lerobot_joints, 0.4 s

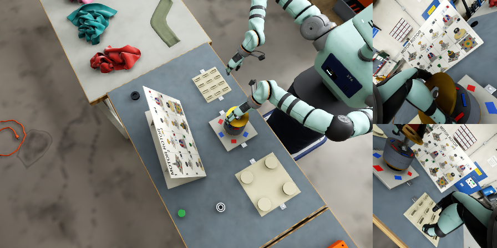R joints 43 102 -41 137 77 -65 83, 421 -321 122, 0 0 -100, 100 0 0, 22, tips 13 15 104, 12 64 106, 5 36 62. L joints 116 19 -95 80 92 -83 119, 553 -100 160, 7 -1 -100, -100 -3 -7, 81, tips 13 15 100, 18 -92 102, 3 -90 105. Torso joints 231. Base. Camera 930 186 1279, -14 -31 -94, -86 50 -4
{"right_j1.pos": 42.9, "right_j2.pos": 101.7, "right_j3.pos": -41.1, "right_j4.pos": 136.5, "right_j5.pos": 76.6, "right_j6.pos": -65.4, "right_j7.pos": 83.4, "right_grip.pos": 27, "right_thumb_x.pos": 12.7, "right_thumb_y.pos": 15.4, "right_thumb_z.pos": 104.2, "right_index_x.pos": 12.4, "right_index_y.pos": 63.6, "right_index_z.pos": 105.7, "right_middle_x.pos": 5.4, "right_middle_y.pos": 36.3, "right_middle_z.pos": 62.3, "left_j1.pos": 115.7, "left_j2.pos": 19.5, "left_j3.pos": -95.0, "left_j4.pos": 80.2, "left_j5.pos": 92.2, "left_j6.pos": -83.0, "left_j7.pos": 119.0, "left_grip.pos": 100, "left_thumb_x.pos": 13.2, "left_thumb_y.pos": 15.4, "left_thumb_z.pos": 100.2, "left_index_x.pos": 18.1, "left_index_y.pos": -92.2, "left_index_z.pos": 102.0, "left_middle_x.pos": 3.5, "left_middle_y.pos": -89.5, "left_middle_z.pos": 104.6, "t1.pos": 230.5, "forward.pos": 0.0, "left.pos": 0.0, "turn_left.pos": 0.0}

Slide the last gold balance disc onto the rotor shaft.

{"right_j1.pos": 42.9, "right_j2.pos": 101.9, "right_j3.pos": -41.1, "right_j4.pos": 136.7, "right_j5.pos": 76.6, "right_j6.pos": -65.3, "right_j7.pos": 83.4, "right_grip.pos": 28, "right_thumb_x.pos": 12.8, "right_thumb_y.pos": 15.2, "right_thumb_z.pos": 104.2, "right_index_x.pos": 12.4, "right_index_y.pos": 63.5, "right_index_z.pos": 105.6, "right_middle_x.pos": 5.3, "right_middle_y.pos": 36.4, "right_middle_z.pos": 62.5, "left_j1.pos": 113.0, "left_j2.pos": 17.5, "left_j3.pos": -98.1, "left_j4.pos": 80.1, "left_j5.pos": 87.9, "left_j6.pos": -80.0, "left_j7.pos": 121.5, "left_grip.pos": 98, "left_thumb_x.pos": 11.7, "left_thumb_y.pos": 10.7, "left_thumb_z.pos": 101.5, "left_index_x.pos": 17.5, "left_index_y.pos": -83.4, "left_index_z.pos": 104.6, "left_middle_x.pos": 3.9, "left_middle_y.pos": -82.3, "left_middle_z.pos": 105.3, "t1.pos": 230.2, "forward.pos": 0.1, "left.pos": -0.1, "turn_left.pos": 0.0}
